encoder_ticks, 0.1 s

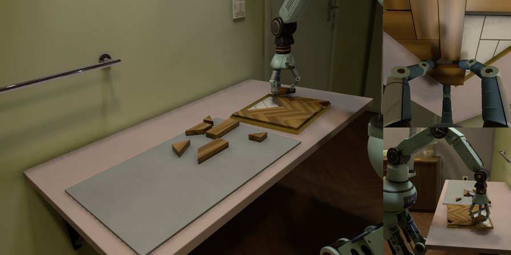R joints 2 47 83 1 42 -45, 561 -24 60, 0 0 -100, 74 67 0, 58, tips 0 -38 146, 31 16 146, -34 18 147. Torso joints 268. Base. Camera -490 783 478, 86 -32 -40, -38 -92 -9
2075,2585,2990,2055,2523,1536,58,0,-38,146,31,16,146,-34,18,147,268,0,0,2048

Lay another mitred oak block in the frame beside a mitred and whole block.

2080,2592,2980,2057,2525,1538,43,0,-33,145,23,13,144,-22,13,144,268,0,0,2048
